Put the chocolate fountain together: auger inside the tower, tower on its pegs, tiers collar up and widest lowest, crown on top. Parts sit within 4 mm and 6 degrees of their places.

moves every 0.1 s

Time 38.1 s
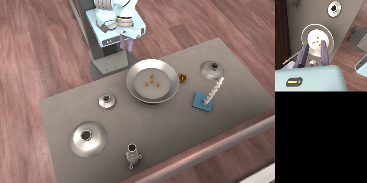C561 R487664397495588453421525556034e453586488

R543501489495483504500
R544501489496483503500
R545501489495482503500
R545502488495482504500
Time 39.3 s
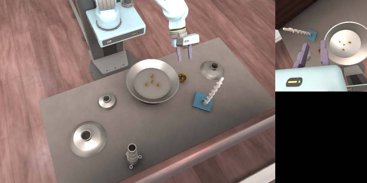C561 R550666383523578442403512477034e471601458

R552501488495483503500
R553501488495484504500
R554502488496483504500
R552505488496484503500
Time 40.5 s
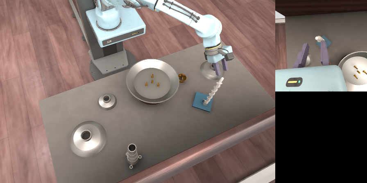C561 R588674373538574445418500442034e497628441

hold
hold
R501504499
R503509497
R507516495
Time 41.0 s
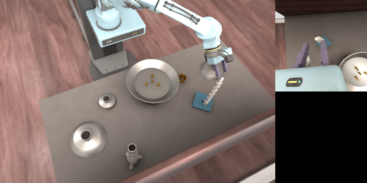C561 R589677372538574445418500442034e498629441

R510519493500500499500
R510518493
R508513494500500500485
R505507497
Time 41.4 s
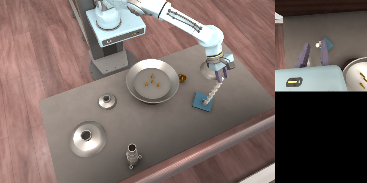C561 R593684370539574445418500442025e502636439

R502504498
hold
hold
R500500500500500499481
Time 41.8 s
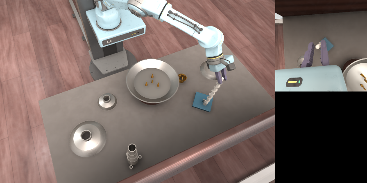C561 R593684369539574445418500442017e503637439

hold
R500500500500500500500
hold
hold
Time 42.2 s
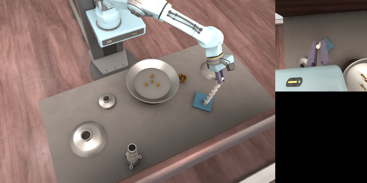C561 R593685369539574445418501442010e503637439

hold
R500493500
R500485500
R498474502
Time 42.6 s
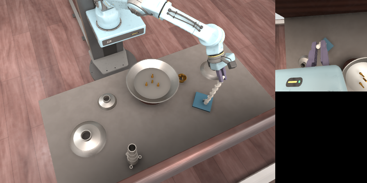C561 R593680369539574445418501442010e503636439

R494466503
R482464507e480477504
R469467511
R459470513
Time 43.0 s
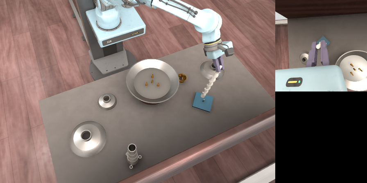C561 R583665373539574445418501442010e494626442

R456473516
R454474517
R454475516
R454478516
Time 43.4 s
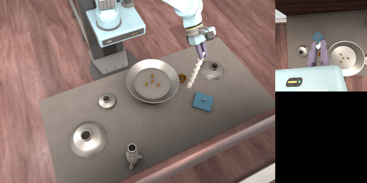C561 R563653380539574445418501442010e475609449

R452481515
R450484514
R449489513
R448495512
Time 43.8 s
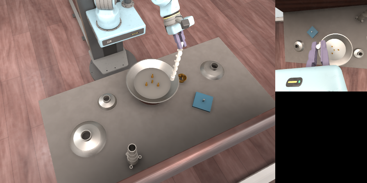C561 R540647386539574445418501442010e457598461

R449499511
R454505508501501500500
R460510506
R474517503
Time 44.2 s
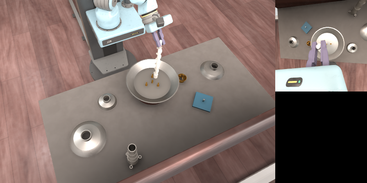C561 R521650389539574445418501443010e445592472

R487522502
R496519500500500501500
R499510500
R500504500
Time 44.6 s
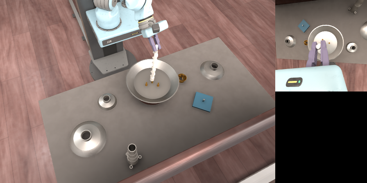C561 R520657389538574445418500443010e444592472

hold
hold
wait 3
R502501500
R502503499
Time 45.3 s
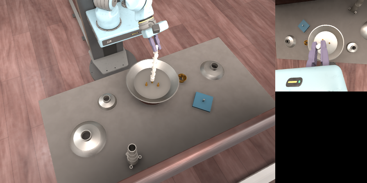C561 R520657389538574445418500443010e445592472

R502504499
R500505500
R500506500
R500506500
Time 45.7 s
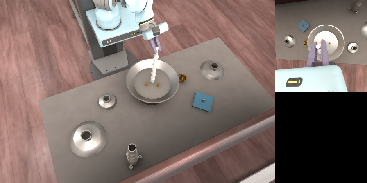C561 R520659389538574445418500443010e445593471

R500505500
R500505500
R500506500
R500506500
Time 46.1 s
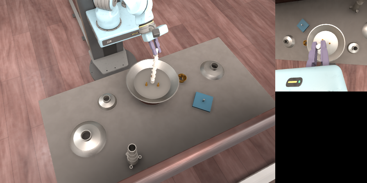C561 R520662389538574445418500443010e446593470

R500505500
R500505500
R500505500
hold
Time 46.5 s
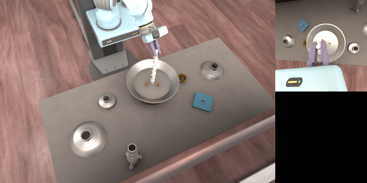C561 R520663389539574445418500443010e447593470

R500500500
hold
hold
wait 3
R500500500500500500512
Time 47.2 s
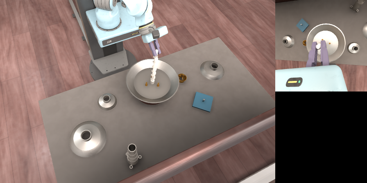C561 R520663389538574445418500443010e447593470

hold
hold
hold
R499499500500500500532
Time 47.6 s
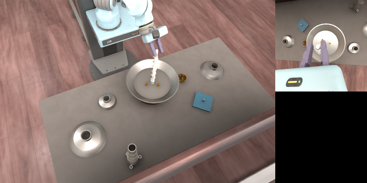C561 R520663389538574445418500443022e447593470

R497496502
R495491504
R491482507
R489477508
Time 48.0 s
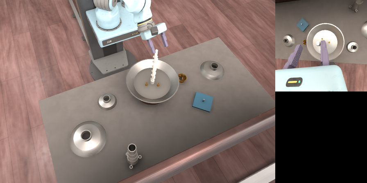C561 R518659391538574445418500443054e444592473

R488480501499501499500e488497509
R488489489499503499500e488502498
R487501475498504499500e494506486
R487510465496505499500e500509479
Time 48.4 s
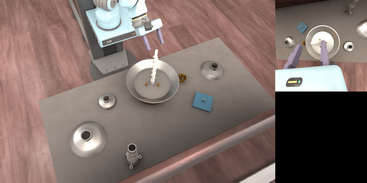C561 R512654386537573442416500446054e440592473

R487514458496506498500e503511475
R485516454496506498500
R485517453496506498500
R485517453495506498500
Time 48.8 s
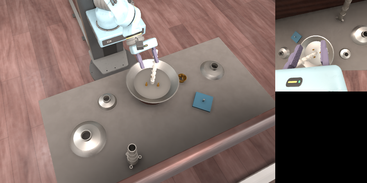C561 R506661367534568435411500454054e442598461

R485516453495506499500
R485516453495507499500
R485517453496507498500
R485516453496506498500
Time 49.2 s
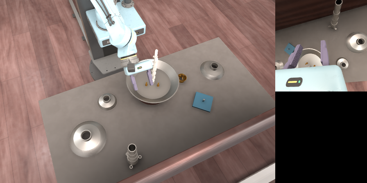C561 R500669346529563428407499463054e445606448

R483516452495506498500
R485516453495506498500
R485516453495506498500
R485517452495507499500
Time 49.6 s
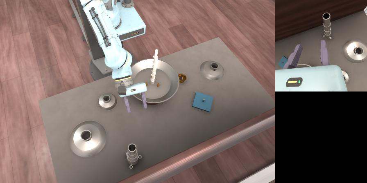C561 R494676326523558422404500471054e448618435

R487518454496506499500
R489519458496505498500
R492519466
R498517477498502500500
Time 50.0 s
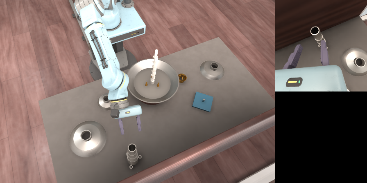C561 R489684308519554418402500478054e450635424

R499512487
R501505494
R501501498
hold
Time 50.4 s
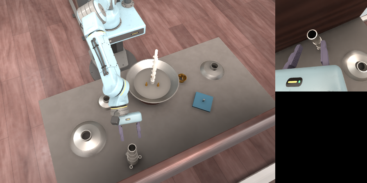C561 R489688304517553417402500480054e452640421

hold
hold
hold
R501503496
R503506491
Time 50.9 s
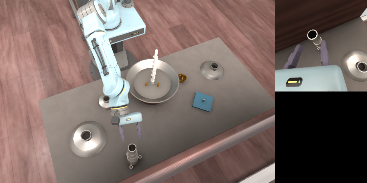C561 R489688304517553417402500480054e452641420

R507511485
R508514481
R507514482500499499500
R506510486500499499485
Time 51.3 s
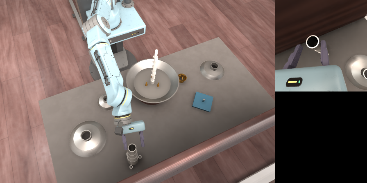C561 R493694296518553417402501479054e455655415

R504505491500500500500
R503503496
R500501498
hold
